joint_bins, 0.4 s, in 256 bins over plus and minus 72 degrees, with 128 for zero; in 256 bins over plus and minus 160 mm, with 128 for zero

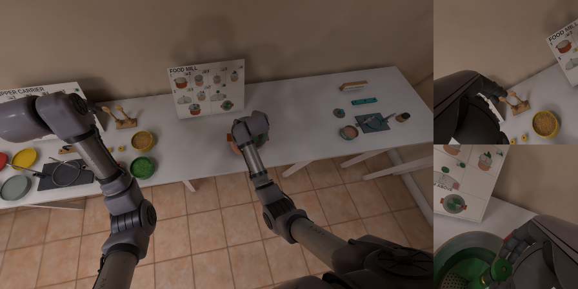R joints 15 -1 85 -25 -73 43, 551 -327 193, 0 1 -100, 75 -66 -1, 35, tips 17 21 124, 23 71 125, 5 71 125, -12 43 56, -28 40 51. L joints 42 -6 102 -7 -107 -1, 601 236 462, 0 0 -100, -100 0 0, 96, tips 15 12 123, 26 -105 124, 5 -106 125, -16 -106 122, -40 -102 103. Torso joints 780. Base. Camera 215 -20 930, 38 -14 -92, -35 -94 0

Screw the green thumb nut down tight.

126 150 138 201 132 43 92 127 129 128 128 129 128 128 128 128 128 126 134 128 126 133 128 128 128 128 128 128 255 128 128 128 128 128 128 128 128 128 128 128 128 128 128 128 128 128 128 128
